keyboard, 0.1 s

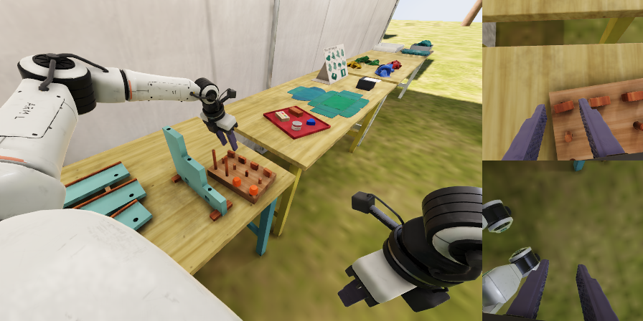R 227 420 86, 0 100 0, 95 0 30, 41. L -48 426 585, 21 94 27, 78 0 -62, 48. Base. Head 34 41. Camera 529, 0 66 75, 100 0 0

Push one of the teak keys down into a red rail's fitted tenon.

L> f5 s2 q2
